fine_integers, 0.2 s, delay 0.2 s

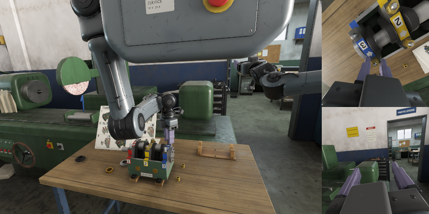R 535 -207 1333, 97 16 19, 14 -98 10, 80. L 350 148 972, 0 1 -100, 70 71 0, 26. Base. Camera -401 -48 1370, 92 28 -28, 28 -96 -5
53489,-20673,133290,-19478,-2587,-23864,7991,34989,14777,97174,-11927,-29029,-85,2617,0,0,0

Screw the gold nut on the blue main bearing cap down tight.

53483,-20666,133288,-19478,-2586,-23862,7991,35020,14769,97463,-3839,-31136,-67,2518,2,-5,0
